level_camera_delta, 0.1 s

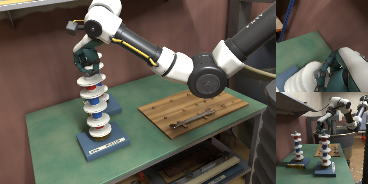R -183 269 675, 0 100 -1, -79 0 62, 4, tips 18 33 106, 18 61 108, 6 43 65, -10 40 58, -21 40 53. Base. Camera 544, -5 46 89, 99 10 0

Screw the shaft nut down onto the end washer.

R502502499500563498496t500503498i501493498m500501498r500501498l500501499 B500500500
